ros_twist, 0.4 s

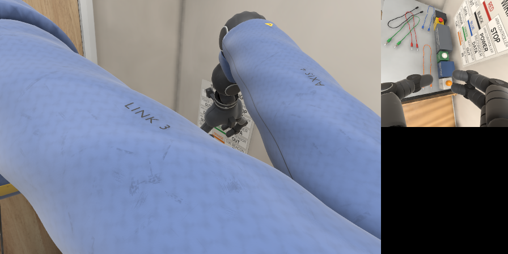R 586 -288 349, 48 39 -79, 87 -33 37, 37, tips 0 -35 160, 15 25 160, -15 25 160. Base. Camera 103 -672 612, 62 69 -37, 76 -64 9

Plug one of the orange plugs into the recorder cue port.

twist: {linear: {x: -0.013, y: -0.010, z: -0.115}, angular: {x: -0.27, y: 0.17, z: -0.01}}
gripper: {position: 0.026}
thumb: {thumb_x: 0.000, thumb_y: 0.012, thumb_z: 0.000}
index: {index_x: 0.000, index_y: -0.004, index_z: 0.002}
middle: {middle_x: 0.000, middle_y: -0.004, middle_z: 0.002}
cmd_vel: {linear: {x: 0.000, y: 0.000}, angular: {z: 0.000}}
